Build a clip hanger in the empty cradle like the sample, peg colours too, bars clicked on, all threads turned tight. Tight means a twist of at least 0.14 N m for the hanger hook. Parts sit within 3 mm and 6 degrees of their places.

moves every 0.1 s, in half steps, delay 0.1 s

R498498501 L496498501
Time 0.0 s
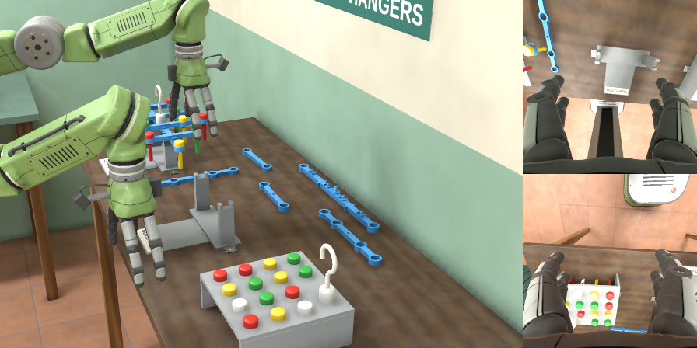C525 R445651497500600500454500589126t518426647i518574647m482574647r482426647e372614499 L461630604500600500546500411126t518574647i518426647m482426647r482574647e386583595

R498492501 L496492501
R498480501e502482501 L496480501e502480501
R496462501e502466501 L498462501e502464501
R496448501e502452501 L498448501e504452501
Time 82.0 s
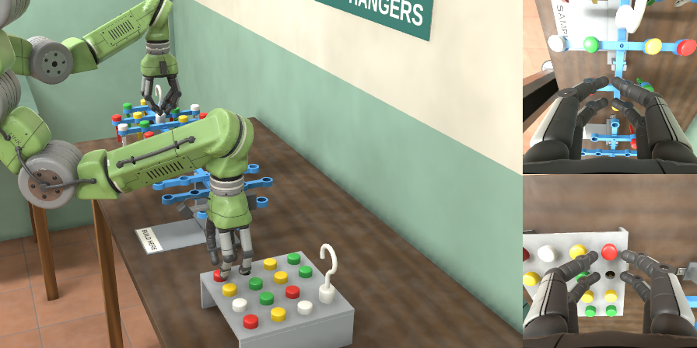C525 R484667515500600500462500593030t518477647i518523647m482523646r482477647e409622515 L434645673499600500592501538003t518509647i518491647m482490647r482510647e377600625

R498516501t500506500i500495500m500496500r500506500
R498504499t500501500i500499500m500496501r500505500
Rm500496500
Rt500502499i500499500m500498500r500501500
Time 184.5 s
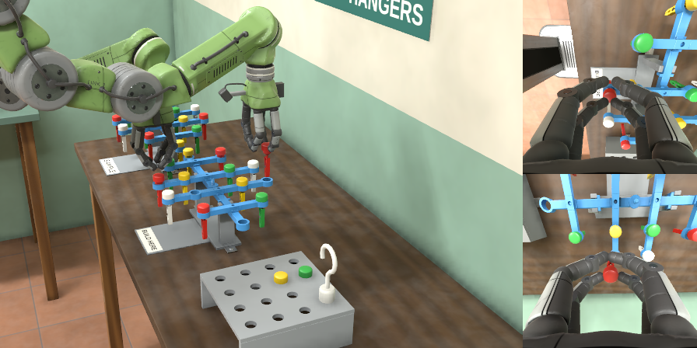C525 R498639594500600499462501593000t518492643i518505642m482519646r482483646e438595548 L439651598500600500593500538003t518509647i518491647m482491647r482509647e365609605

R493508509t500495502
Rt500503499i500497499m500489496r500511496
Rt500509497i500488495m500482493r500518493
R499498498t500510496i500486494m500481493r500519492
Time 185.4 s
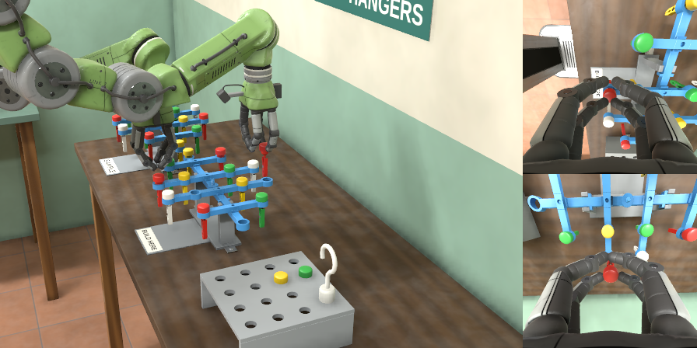C525 R498641596500600500462500593000t518491643i518506642m482519646r482483646e438596550 L440651598500600500593500538003t518509647i518491647m482491647r482509647e365609605

Rt500502499i500497499m500489496r500511496
R499498498t500509497i500488495m500482493r500518493
Rt500509496i500486494m500481493r500519492
Ri500491496
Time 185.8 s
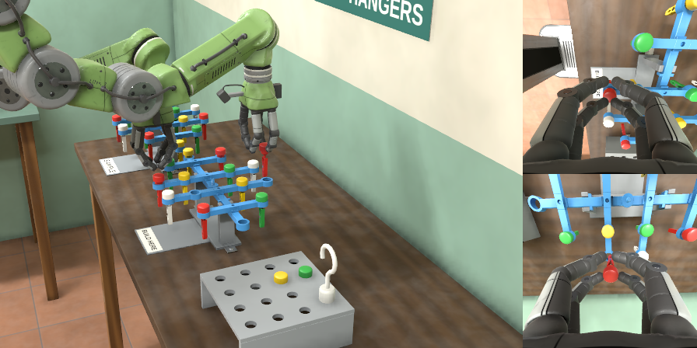C525 R498641596500600500462500593002t518490644i518508643m482519646r482483646e438596550 L440651598500600500593500538003t518509647i518491647m482491647r482509647e365609605

Rt500501499i500498499m500486495r500514494
R497498497t500494502i500508503m500496499r500504499
Rt500494503i500509504m500497500r500503500
Rr500503499
Rt500502499i500497499m500489496r500511496
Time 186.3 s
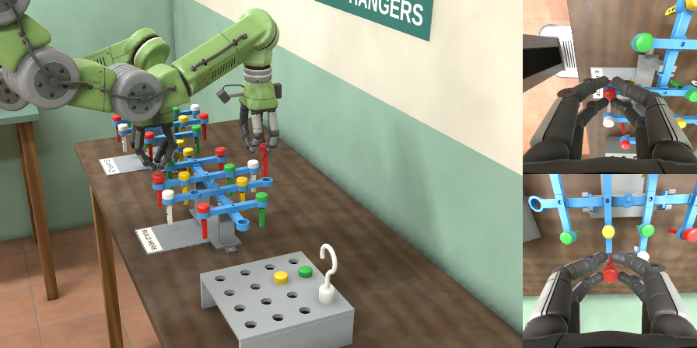C525 R498641595500600500462500593006t518488644i518510644m482519646r482482646e438596550 L440651598500600500593500538003t518509647i518491647m482491647r482509647e365609605

Rt500509496i500487494m500482493r500518492
Rt500510496i500486494m500481492r500519492
Rt500506498i500491496
Rt500501500i500498499m500486495r500514495
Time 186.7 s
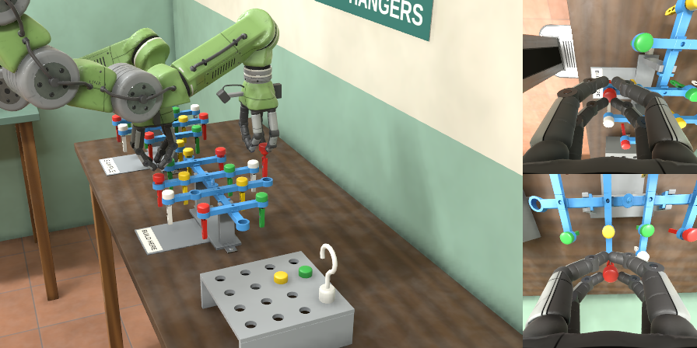C525 R498640595500600500462500593000t518493643i518505642m482518646r482483646e438596550 L440651598500600500593500538003t518509647i518491647m482491647r482509647e365609605

Rt500494502i500508503m500496499r500504499
R501500498t500493502i500509503m500497499r500503499 L499500498
R504500499t500497501i500504502m500494498r500506498 L498500493
R505506497t500505498i500493497m500486495r500514495
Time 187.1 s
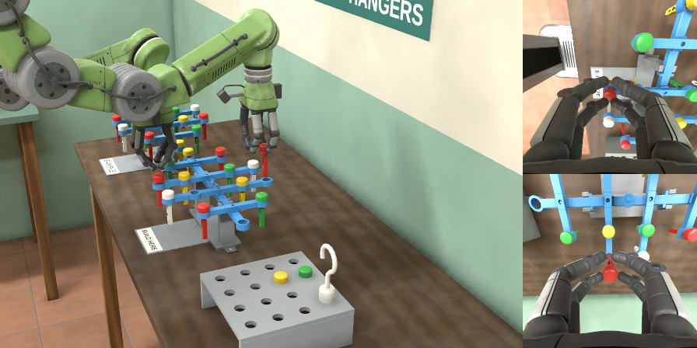C525 R498641595500600500462500592008t518487645i518511644m482519646r482483646e438596550 L440651598500600500593500538003t518509647i518491647m482491647r482509647e365609605

R501514498t500510496i500487494m500481492r500519492 L499498496
R499526498m500481493
R498536499t500504498i500494497
R499544498t500498501i500503501m500491497r500509497 L498502499
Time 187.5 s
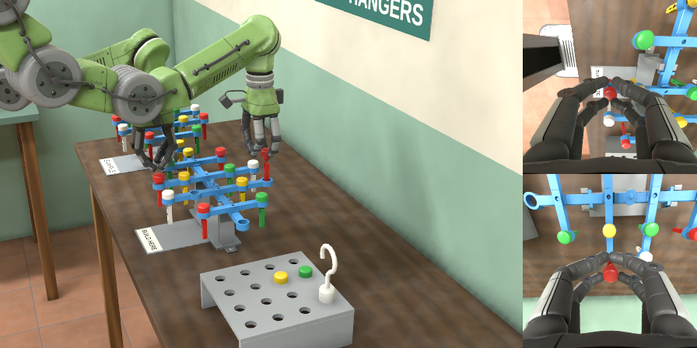C525 R499645595500600500462500592000t518493643i518505641m482518646r482484646e438596550 L440651597500600500593500538003t518509647i518491647m482491647r482509647e366609605

R499546498t500493503i500509504m500497500r500503500 L498506499
R501542498r500503499 L498508499
R500534500t500498501i500503501m500493498r500507498 L496508499
R498524499t500506497i500492496m500485494r500514494 L498510499
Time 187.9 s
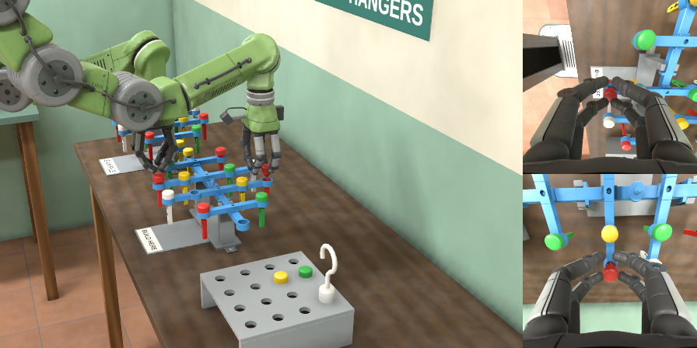C525 R499654595500600500462500593010t518487645i518512645m482519647r482483646e438600549 L440653597500600500593500538003t518509647i518491647m482491647r482509647e365609605

R496516499t500510496i500486494m500480492r500519492 L498512499
R497514497 L498514499
R499514498t500504498i500494497m500482493 L496516499m500499500r500501500
R499518498t500498501i500503502m500491497r500509497 L498516499r500501500
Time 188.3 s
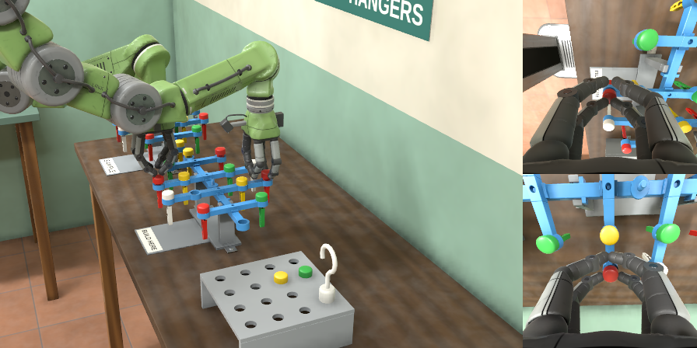C525 R499657595500600500462500593000t518493643i518505642m482518646r482484646e437601549 L440655597500600500593500538003t518509647i518491647m482491647r482509647e365610605

R499516498t500494502i500509503m500497499r500503499 L498516499
R499512498t500494502i500508503
Rt500498500i500503501m500494498r500506498 Lr500503501
R498504499t500499500i500503501r500506498 L500504500
